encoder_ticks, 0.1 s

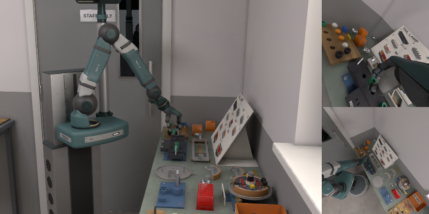R joints -69 14 134 -6 1, 207 426 79, -1 0 -100, 37 93 0, 14, tips 15 31 124, 24 60 126, 7 61 125. Torso joints 644. Base. Camera 1552 -785 627, -75 62 -23, 64 77 1
1263,2209,3578,1983,2055,14,15,31,124,24,60,126,7,61,125,644,0,0,2048

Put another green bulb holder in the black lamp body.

1317,2236,3568,1967,2048,0,16,41,122,23,54,124,6,56,123,644,0,0,2048
